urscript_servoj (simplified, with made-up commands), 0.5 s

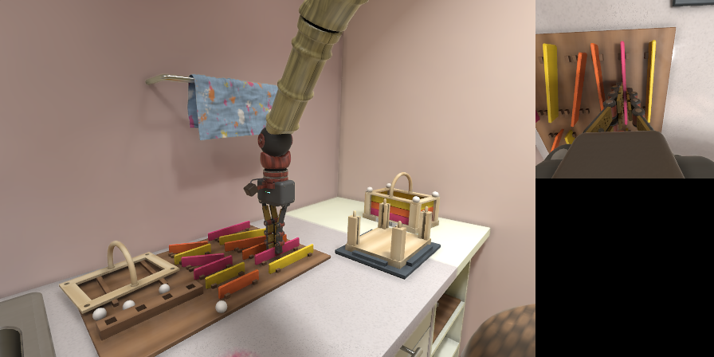R joints 11 31 31 77 0 40 73, 658 -126 41, 0 0 -100, -99 -10 0, 5. Torso joints 329. Base. Camera 115 313 351, 78 -60 -18, -61 -79 -1
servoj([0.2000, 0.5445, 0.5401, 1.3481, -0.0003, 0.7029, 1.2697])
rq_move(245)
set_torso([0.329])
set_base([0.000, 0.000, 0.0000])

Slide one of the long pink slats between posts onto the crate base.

servoj([0.2793, 0.4377, 0.5006, 1.3911, 0.0003, 0.8063, 1.1897])
rq_move(254)
